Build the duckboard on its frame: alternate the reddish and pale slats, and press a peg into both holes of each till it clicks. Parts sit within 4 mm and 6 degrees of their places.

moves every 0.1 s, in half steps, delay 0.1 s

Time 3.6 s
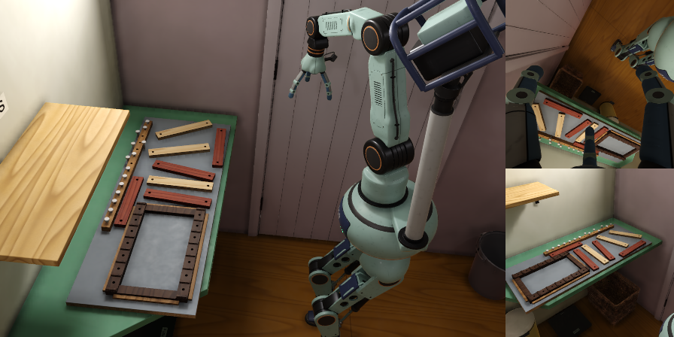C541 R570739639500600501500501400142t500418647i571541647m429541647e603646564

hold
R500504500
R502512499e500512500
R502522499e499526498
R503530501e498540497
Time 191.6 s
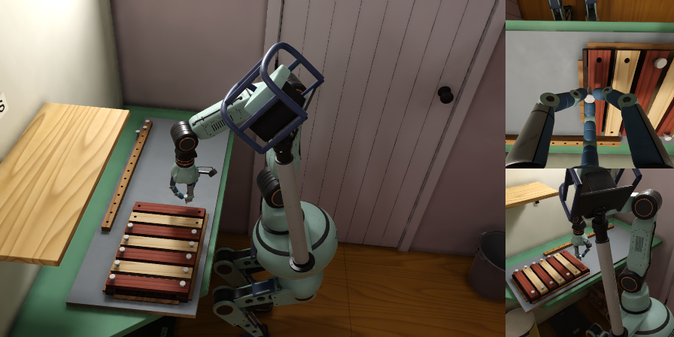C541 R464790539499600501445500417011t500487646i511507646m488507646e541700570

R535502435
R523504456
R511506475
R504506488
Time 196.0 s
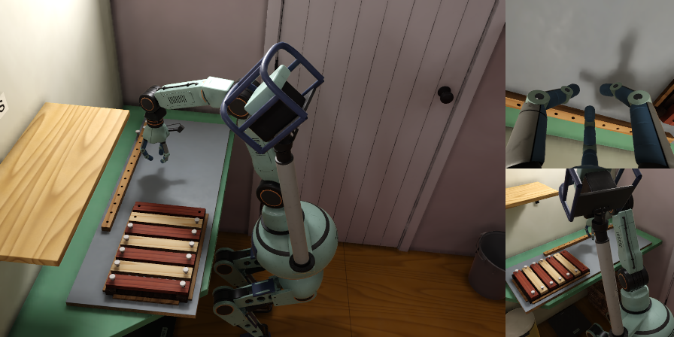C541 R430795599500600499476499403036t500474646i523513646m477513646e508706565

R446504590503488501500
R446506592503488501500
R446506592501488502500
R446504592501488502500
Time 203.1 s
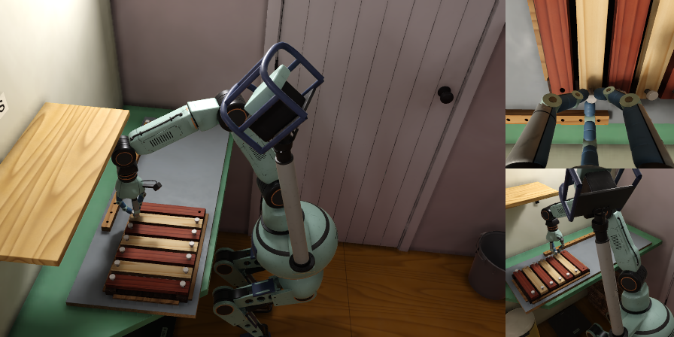C541 R422798527504600500444502417010t500490646i512509646m488507646e499710554

R500520500
R500512500t499511494m518493490
Rt499511494m517494491
hold
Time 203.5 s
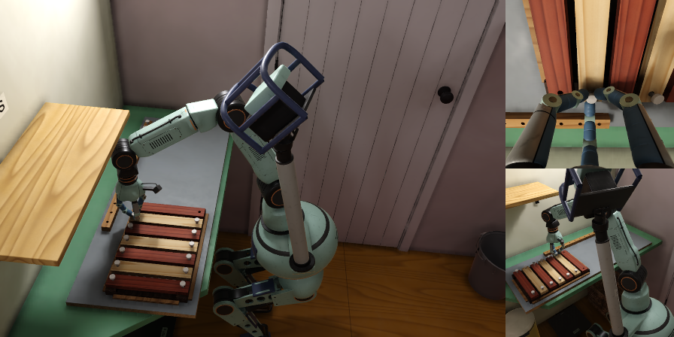C541 R421800528504600500444502417011t500490646i512509646m488507646e498711554

hold
R500504500t499506497i490495495m509497496
R500502500t500499500i499500500m500499500
R500500500t500498500i502501500m498501500
R500496500t500496500i503502500m497502500
R500486500t500488500i509505500m491505500
R499476503t500486501i511505500m490506500
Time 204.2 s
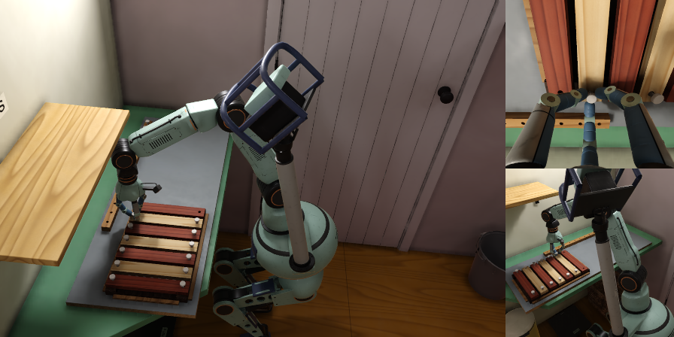C541 R421800528504600500444502417016t500487646i514510646m485508646e498711554

R497470518t500490501i506502500m494504500
R496472539
R493482568
R491494592501500502500
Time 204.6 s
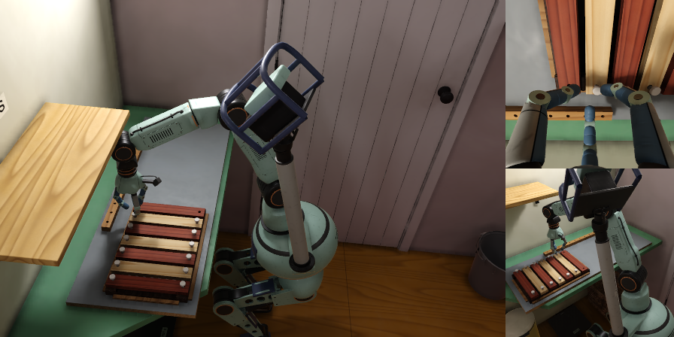C541 R421794532504600500444502417036t500475647i523514646m477513646e500710555

R487500601
R488502603
R487502601
R487502601
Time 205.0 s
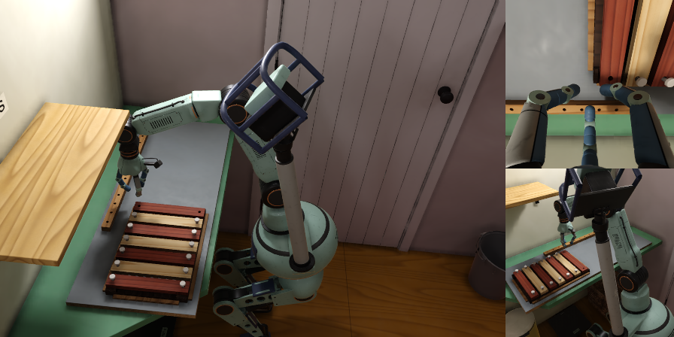C541 R418794553503600500444501417036t500474647i522513646m478513646e501709559

R490504602501500502500
R490504602
R488502603
R487504601503500501500
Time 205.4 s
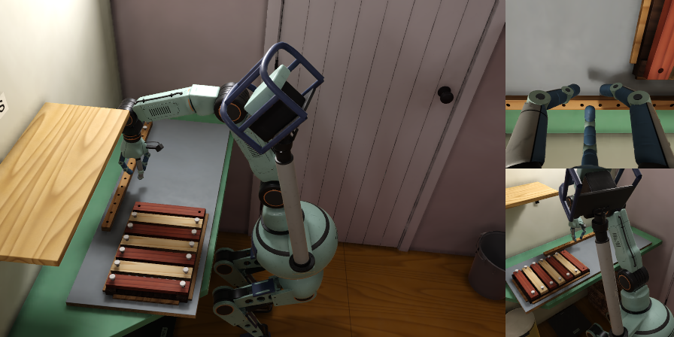C541 R416794576502600499444501417036t500474647i522513646m478513646e498710564

R489504601
R489504601
R488504603503500501500
R489504601
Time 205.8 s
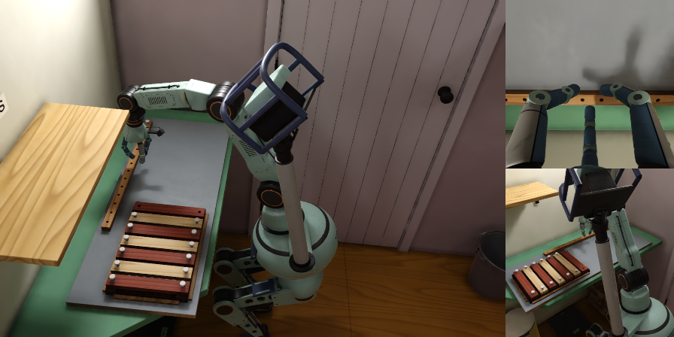C541 R414795598502600500444501417036t500474647i522513646m478513646e493714571

R489504601501500502500
R488504603501500504500
R490504602
R489504601
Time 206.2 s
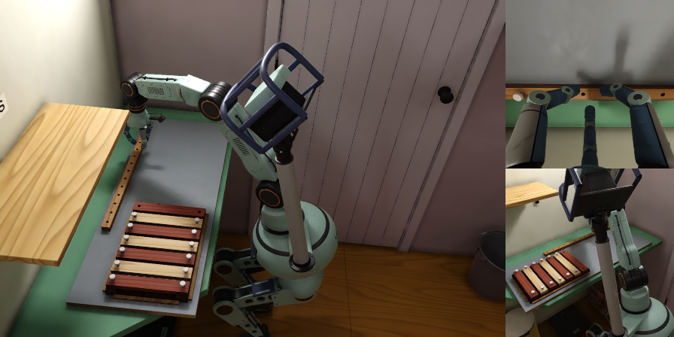C541 R411796624501600500444500417036t500474647i522513646m478513646e485722583

R489504601
R489506601
R491506587
R492508570501500502500
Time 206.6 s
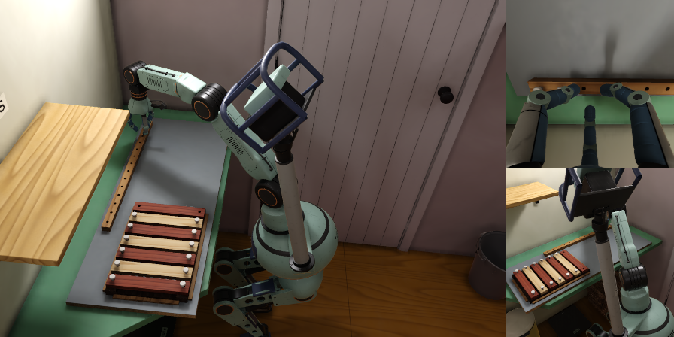C541 R409797643501600500444500417036t500474647i522513646m478513646e480730593

R494508546
R497510524
R499506509
R499504503
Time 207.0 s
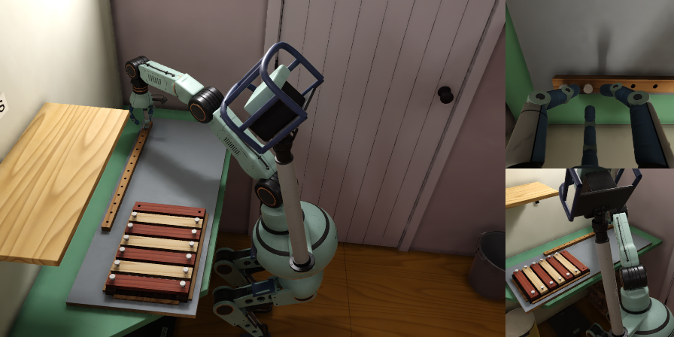C541 R408799654500600500445500417036t500474647i522513646m478513646e477738601

hold
hold
hold
R501514497t500505500i496497500m504497500
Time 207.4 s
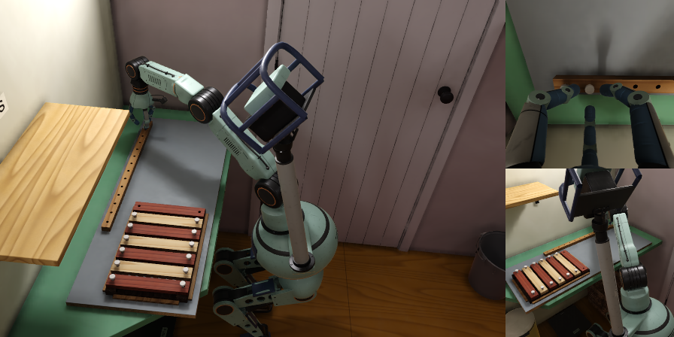C541 R408799655500600500444500417036t500474647i522513646m478513646e477738601

R501526497
R502524499t500505500
R500516500t500505500i496498500m504498500
R500508500t500505500i496498500m504498500
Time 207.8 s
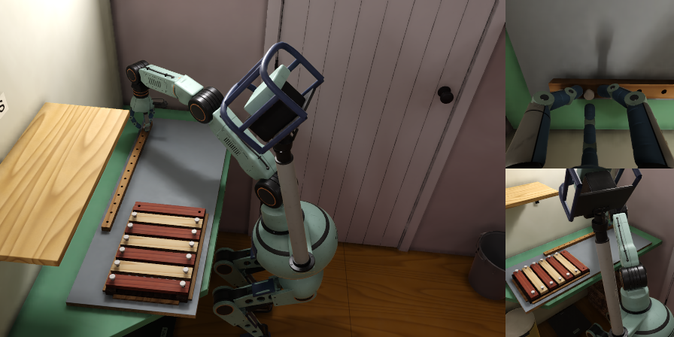C541 R408803654500600500444500417026t500480647i519511646m481511646e477738601

R500504500t500505500i496498500m504498500
Rt500505500i496497500m504497500
Rt500505500i496497500m504497500
Rt500500499i496497500m504497500
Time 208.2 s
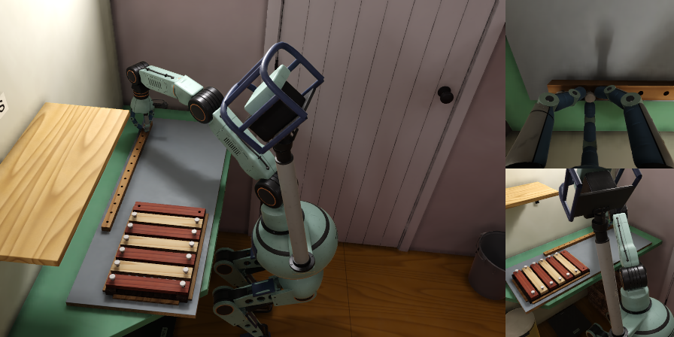C541 R408804654500600500444500417016t500485647i514508647m486508647e477738601

Rt500499499i499500500m505498500
Rt500507497i494497497m506497497
Rt500513495i487493493m512494493
R500498500i487493492m511494492
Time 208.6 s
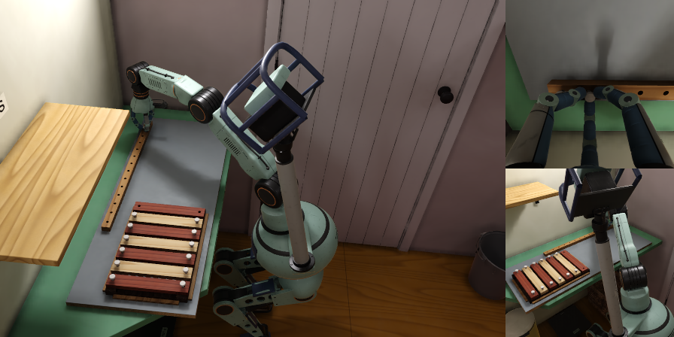C541 R408804654500600500444500417012t500487647i513507647m488507647e477738601

R500490500m511493493
R500480500i487492492
R499468498
R501462496t500511495m512493493
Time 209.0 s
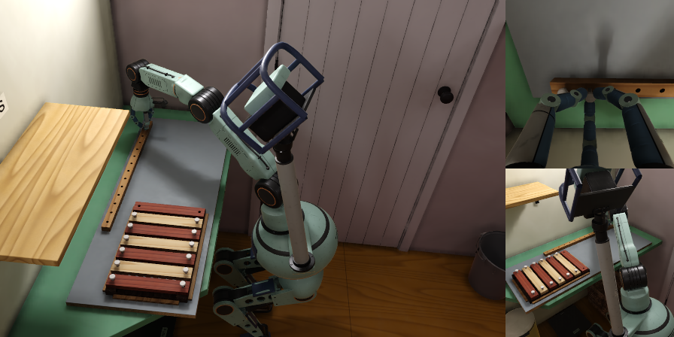C541 R408801654500600500444500417011t500487647i512507646m488507646e477738601

R515468474
R529478448
R542484425t500512494i486491491m514492492
R549492412t500513493i485490490m515491491
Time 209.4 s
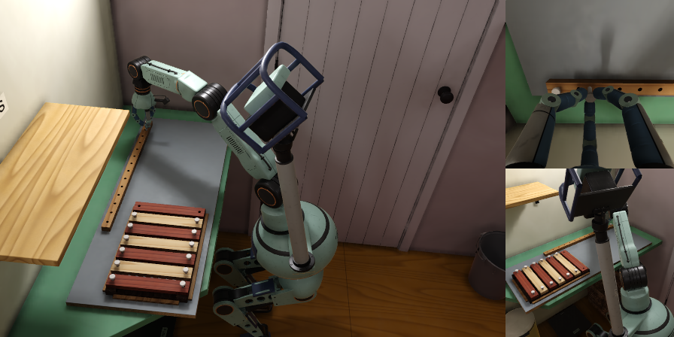C541 R412795647500600500444500417011t500487647i512507646m488507646e481731596

R551494407t500514493i483489490m516490490
R553494406
R553496406
R553496406i483489489m516491490
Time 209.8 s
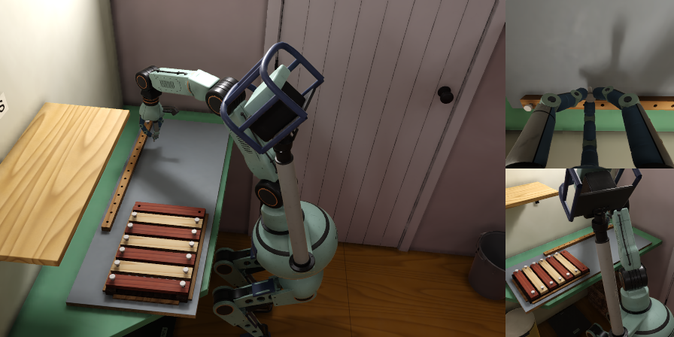C541 R425794624499600501444500417011t500488646i512507646m488507646e497712576

R553496406
R554496408
R552496409
R552496409
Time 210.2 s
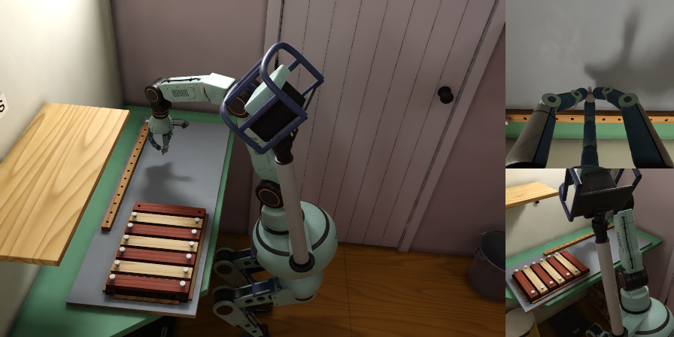C541 R435793606499600501445500417011t500488646i512507646m488507646e508706567

R551494407
R551494407
R551496407
R552496409
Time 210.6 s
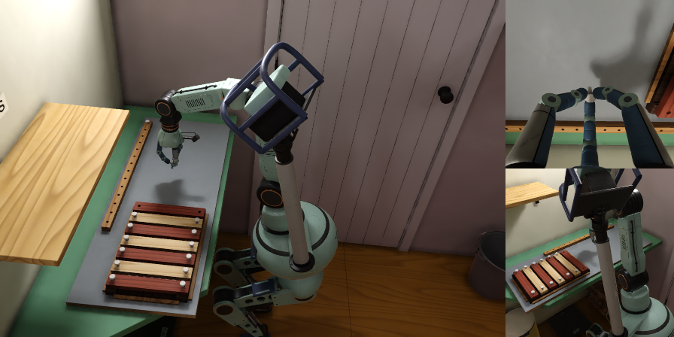C541 R446792585499600501445500417011t500488646i512507646m488507646e524702559

R553494406
R553494406
R553496406
R551496407
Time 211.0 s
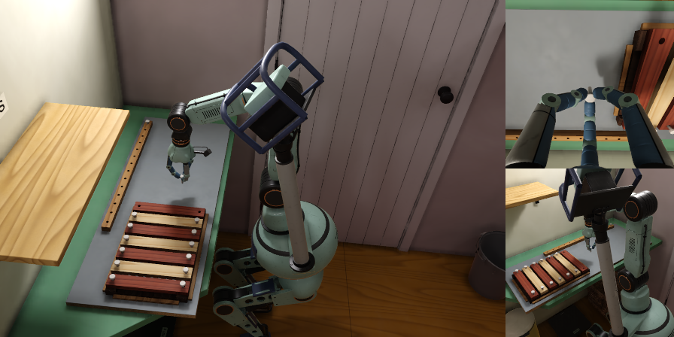C541 R458791564499600501445500417011t500488646i512507646m488507646e540700559

R551496407
R549496408
R544498418
R535500434
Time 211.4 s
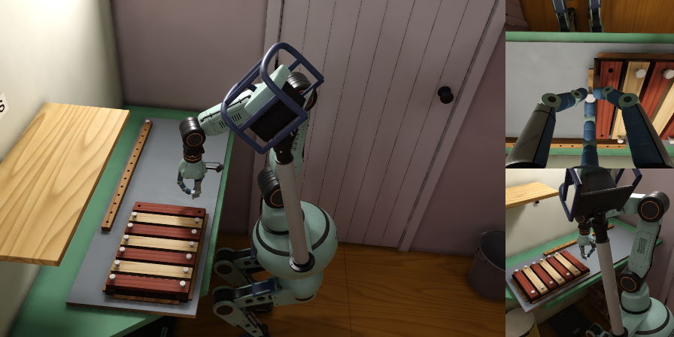C541 R470790544499600501445500417011t500488646i512507646m488507646e549700569

R523504456
R511506475
R503506489
hold
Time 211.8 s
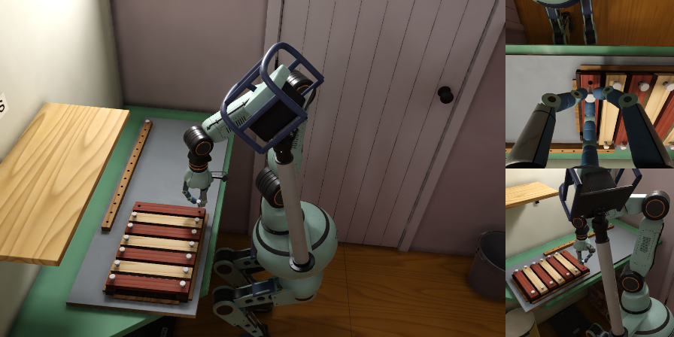C541 R474791536499600500445500417011t500488646i512507646m488507646e548701575

hold
R500500500
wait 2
R501508502497500497500
R501516504496500495500
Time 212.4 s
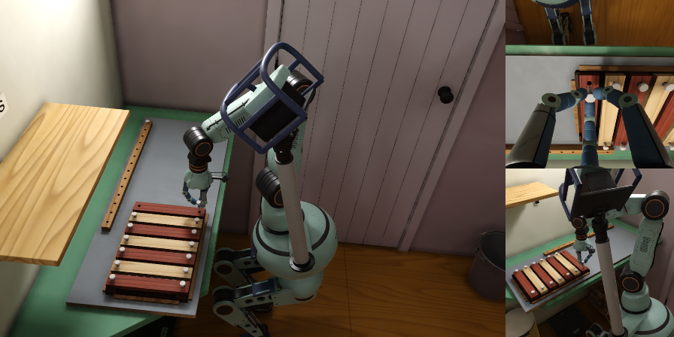C541 R474792536500600499445499417011t500488646i512507646m488507646e547701574

R501522502496500495500
R502522499
R500522500500500500500
R500520500
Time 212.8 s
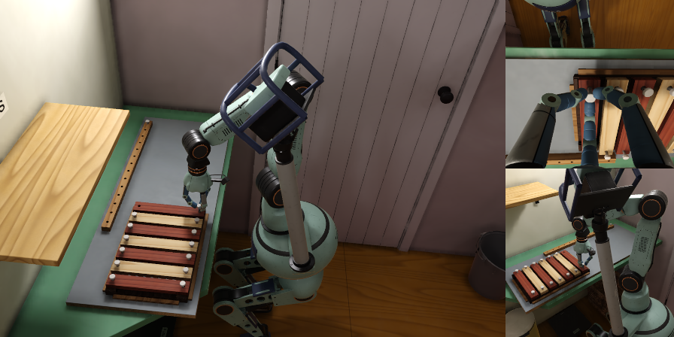C541 R474797536502600497445499417011t500488646i512507646m488507646e546701572

R500518500
R500518500
R500512500
hold
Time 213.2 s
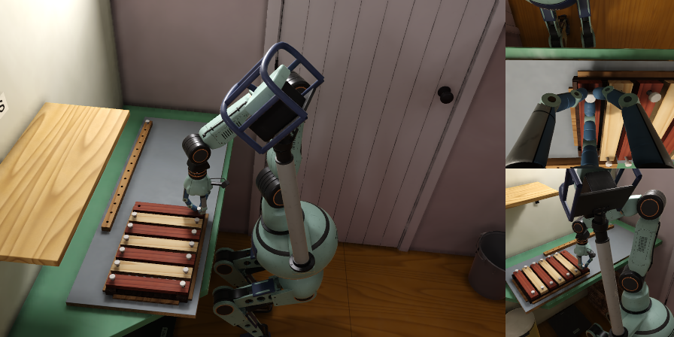C541 R474800536502600497445499417011t500488646i512507646m488507646e544700572

hold
Rt500507497i491494495m508495496
R500502500t500501500i499500500m501500500
R500500500t500498500i502501500m498501500
R499496498t500496500i503502500m497502500
R499486498t500488499i509505499m491505499
R499476503t500487499i510506500m490506500
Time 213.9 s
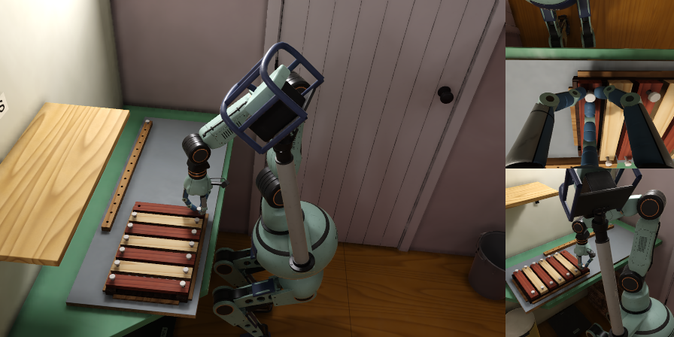C541 R474799536502600497445499417020t500482647i516509646m485509646e545700572

R491472518t500491499i507504500m493504500
R481472538t500497501
R466482564
R456494584t500501500
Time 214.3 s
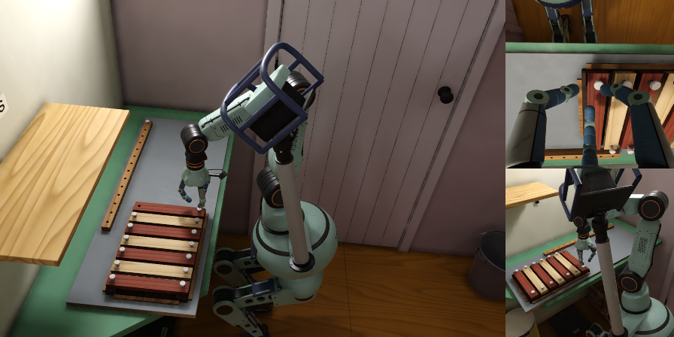C541 R471793542502600497445499417036t500473647i523513646m478513646e547700571

R451500592503500501500
R450502597
R450504597
R450504597
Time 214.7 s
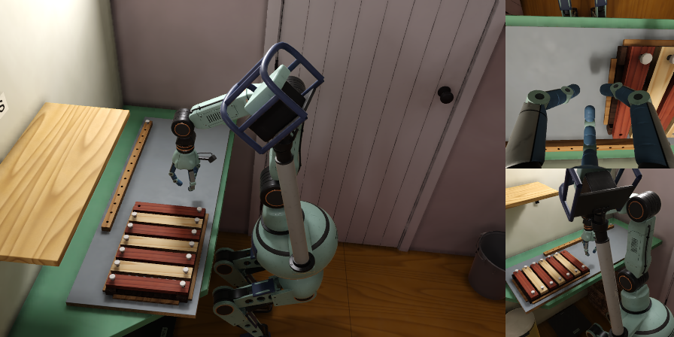C541 R461793563502600497445499417036t500474646i523513646m478513646e542700561

R450504597503500501500
R450504597
R448504597
R450504597
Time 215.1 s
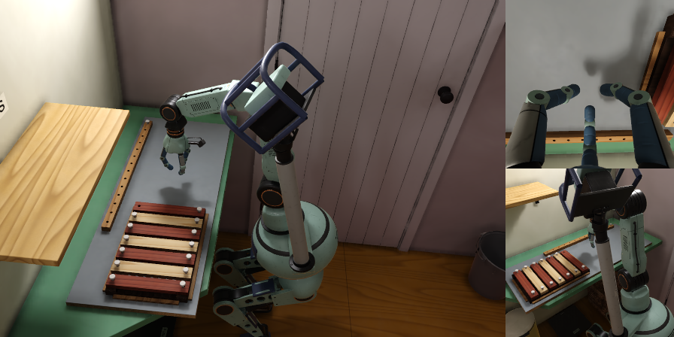C541 R450794584502600498445499417036t500474646i523513646m478513646e528701558

R451504594503500503500
R449506595
R450506597
R450506597
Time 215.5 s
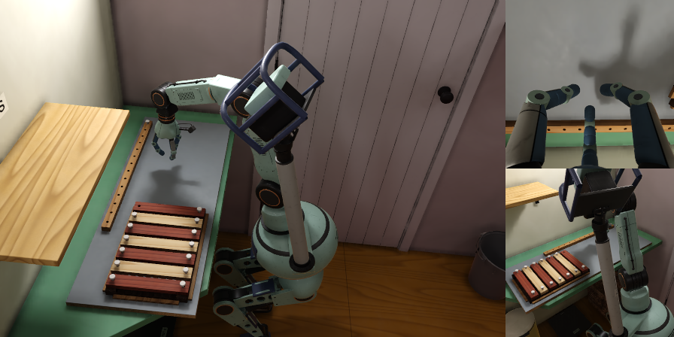C541 R439795605501600498445499417036t500474646i523513646m478513646e513704564

R450504597504500501500
R450504597
R451504594
R449506595
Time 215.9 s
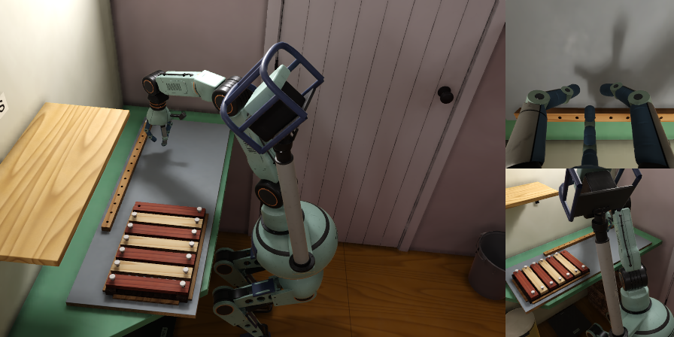C541 R427795629501600499445500417036t500474646i523513646m478513646e495714579

R449506595
R451504594501500504500
R452504596
R453504592
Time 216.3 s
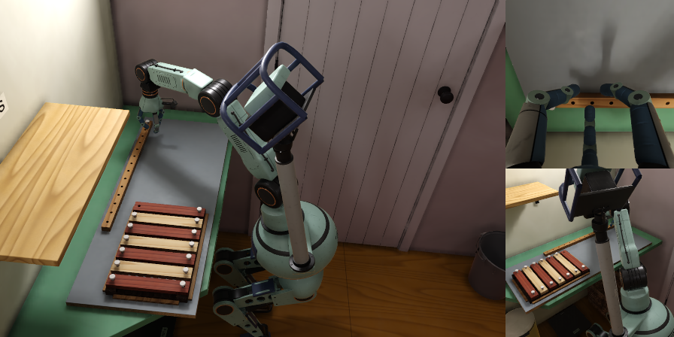C541 R417796650500600500445500417036t500474646i523513646m478513646e484727595

R456508582503500501500
R465508566
R478508541
R489510523
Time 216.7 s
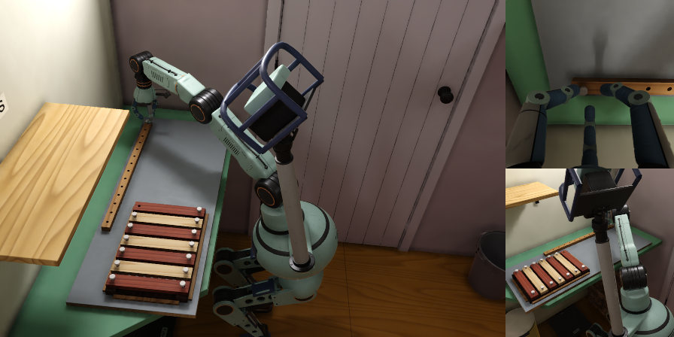C541 R410798664500600500445500417036t500474646i523513646m478513646e477743607

R494506508
R497504503
hold
R500500500
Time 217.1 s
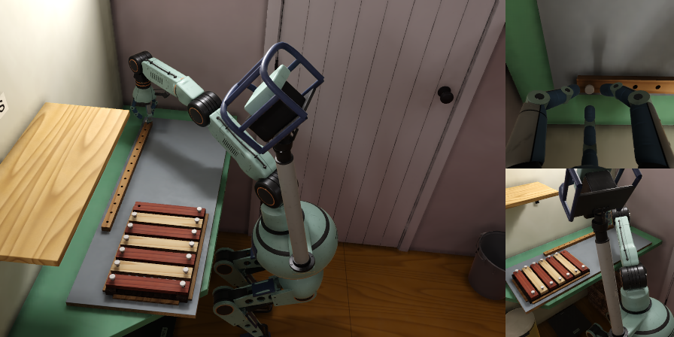C541 R409799666500600501445500417036t500474646i523513646m478513646e475748610

hold
hold
R502514499t500504500i496498500m503498500
R502526499
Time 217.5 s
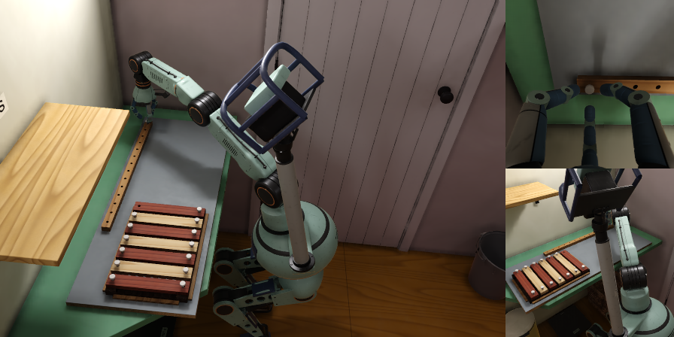C541 R409800665500600501445500417035t500475646i522513646m478513646e475747609

R499524498t500504500i496498500
R500516500t500504500i496498500m503498500
R500508500t500504500i496498500m503498500
Rt500504500i496498500m503498500
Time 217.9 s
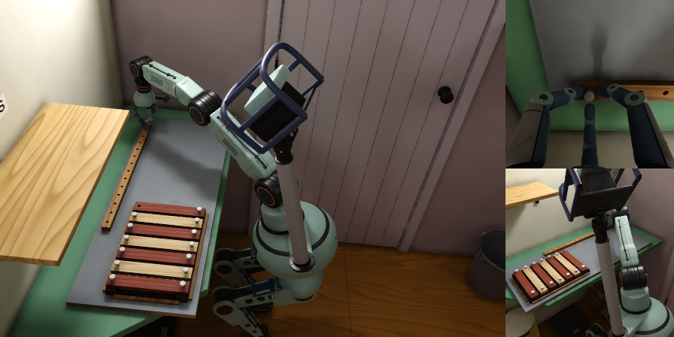C541 R409804665500600501445500417026t500480646i518511646m481511646e475746609

Rt500504500i496497500m503498500
R500500500t500504500i496497500m503498500
Rt500504500i496497500m503498500
Rt500504500i496498500m503498500
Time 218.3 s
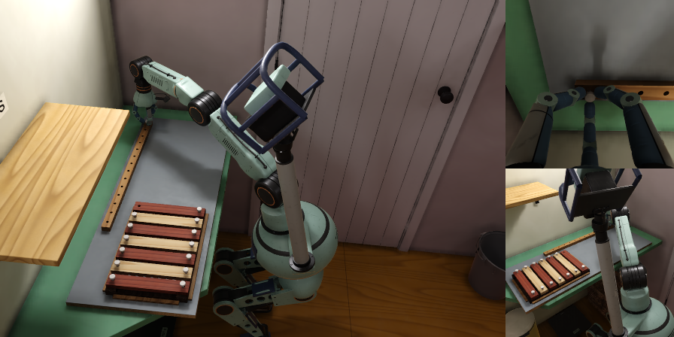C541 R409804665500600501445500417017t500485646i514508647m485509646e475746609

Rt500499500i500500499m504498500
Ri500500499
R500500500t500503499i496497498m502499499
R500492500t500509496i489494495m508496495
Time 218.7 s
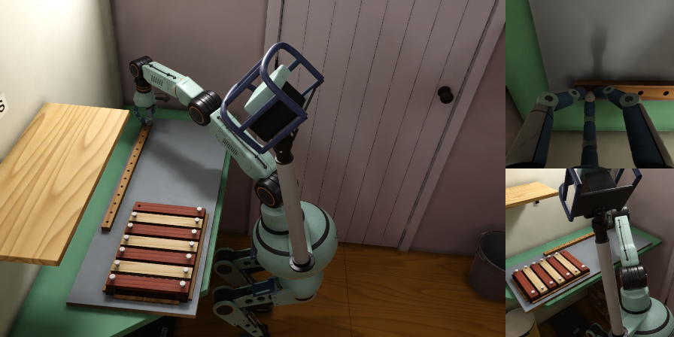C541 R409804665500600501445500417015t500484647i514508646m487507647e475746609

R500480500t500512495i485492493m511494493
R500468500m512493493
R501462496m511494494
R503468470t500509496
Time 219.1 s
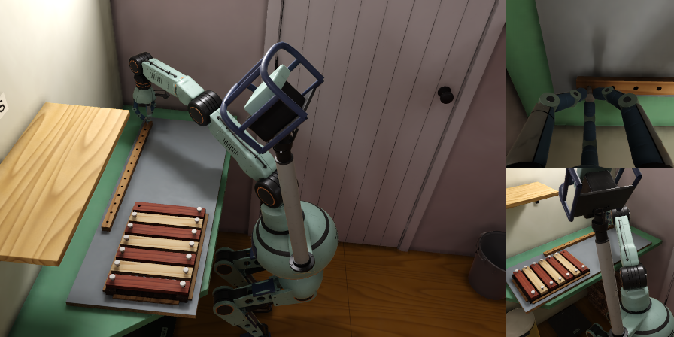C541 R409799665500600501445500417011t500487646i511507646m488507646e475747609

R507476439
R509484413
R511492399
R513494392t500510495i487492492m512494493
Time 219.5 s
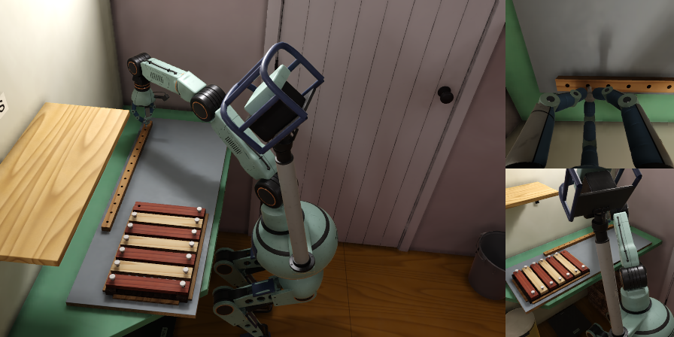C541 R410794651499600501445500417011t500487646i511507646m488507646e479735599

R512494391t500511494i485491491m514493492
R510496391t500513494i483490490m516492491
R510496391t500513493i482489488m516492490
R513494392
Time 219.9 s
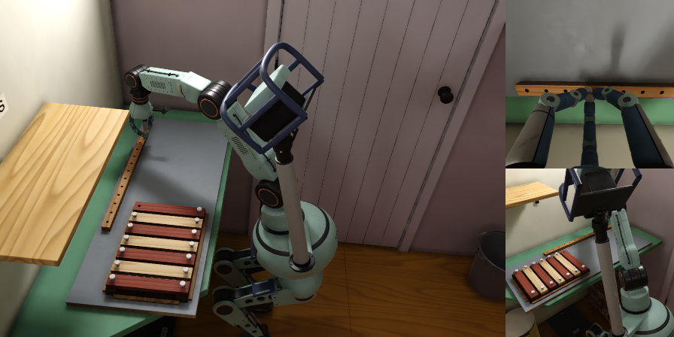C541 R413793627499600501445501417011t500487646i511507646m488507646e486721583

R513494392
R513496392
R512496391
R510496391
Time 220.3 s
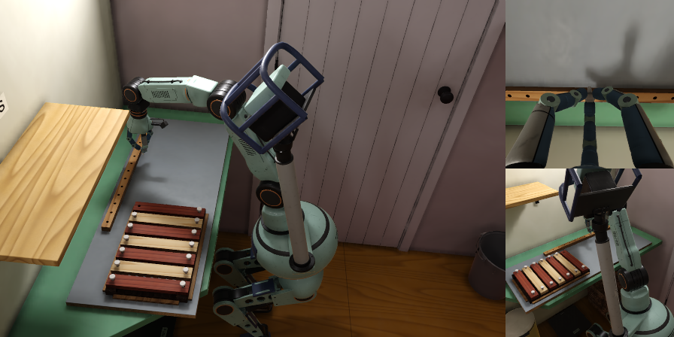C541 R415792603499600501445501417010t500487646i511507646m488507645e494713572

R511494393
R513494392
R513496392
R511496393
